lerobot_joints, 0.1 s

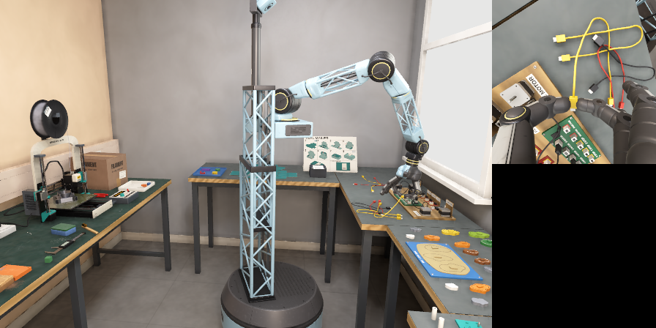R joints 43 67 26 96 -43 38 -120, 634 -262 85, -15 6 -99, -60 78 14, 8, tips 0 -18 157, 30 95 176, 0 14 160, -30 95 176. Torso joints 738. Base. Camera -506 -1774 635, 19 96 -21, 98 -19 0
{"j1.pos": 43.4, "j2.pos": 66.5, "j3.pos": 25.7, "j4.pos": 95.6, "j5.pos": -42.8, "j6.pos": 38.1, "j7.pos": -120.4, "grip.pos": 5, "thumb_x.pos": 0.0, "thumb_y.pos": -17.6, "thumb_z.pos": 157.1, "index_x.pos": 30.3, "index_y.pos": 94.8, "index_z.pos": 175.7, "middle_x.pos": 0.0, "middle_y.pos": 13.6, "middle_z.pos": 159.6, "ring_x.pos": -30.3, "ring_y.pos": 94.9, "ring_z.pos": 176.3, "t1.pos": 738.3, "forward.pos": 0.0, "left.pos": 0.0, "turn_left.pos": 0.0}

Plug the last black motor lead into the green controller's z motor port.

{"j1.pos": 45.7, "j2.pos": 67.6, "j3.pos": 25.7, "j4.pos": 89.9, "j5.pos": -38.7, "j6.pos": 44.5, "j7.pos": -120.4, "grip.pos": 0, "thumb_x.pos": 0.0, "thumb_y.pos": -11.2, "thumb_z.pos": 153.7, "index_x.pos": 30.3, "index_y.pos": 94.4, "index_z.pos": 175.8, "middle_x.pos": 0.0, "middle_y.pos": 1.6, "middle_z.pos": 153.6, "ring_x.pos": -30.3, "ring_y.pos": 94.8, "ring_z.pos": 176.3, "t1.pos": 738.3, "forward.pos": -0.1, "left.pos": 0.0, "turn_left.pos": 0.0}
